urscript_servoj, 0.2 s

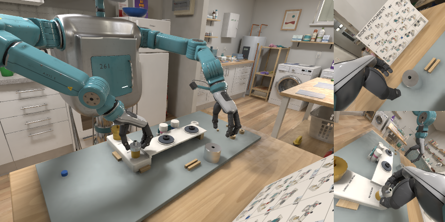R joints 101 43 -123 101 103 -23 -20, 474 -134 92, 2 2 -100, 40 91 2, 33, tips 15 22 124, 24 69 125, 6 70 125. L joints 87 27 -96 72 61 -48 42, 640 133 127, 2 0 -100, -97 26 -2, 52, tips 15 -13 125, 24 -80 126, 6 -80 125. Torso joints 373. Base. Camera 898 -439 436, -63 67 -39, 71 70 5
servoj([1.7572, 0.7419, -2.1515, 1.7565, 1.7924, -0.4071, -0.3478]) # right
rq_move(167) # right
set_thumb([0.015, 0.022, 0.124]) # right
set_index([0.024, 0.069, 0.125]) # right
set_middle([0.006, 0.070, 0.125]) # right
servoj([1.5180, 0.4686, -1.6690, 1.2555, 1.0657, -0.8389, 0.7415]) # left
rq_move(117) # left
set_thumb([0.015, -0.013, 0.125]) # left
set_index([0.024, -0.080, 0.126]) # left
set_middle([0.006, -0.080, 0.125]) # left
set_torso([0.373])
set_base([0.000, 0.000, 0.0000])

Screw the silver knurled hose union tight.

servoj([1.8377, 0.7193, -2.2599, 1.8342, 1.4055, -0.3343, 0.2208]) # right
rq_move(207) # right
set_thumb([0.016, 0.032, 0.122]) # right
set_index([0.023, 0.063, 0.124]) # right
set_middle([0.006, 0.064, 0.123]) # right
servoj([1.5194, 0.4688, -1.6692, 1.2584, 1.0642, -0.8413, 0.7441]) # left
rq_move(116) # left
set_thumb([0.016, -0.013, 0.125]) # left
set_index([0.024, -0.081, 0.126]) # left
set_torso([0.372])
set_base([0.000, 0.000, -0.0001])
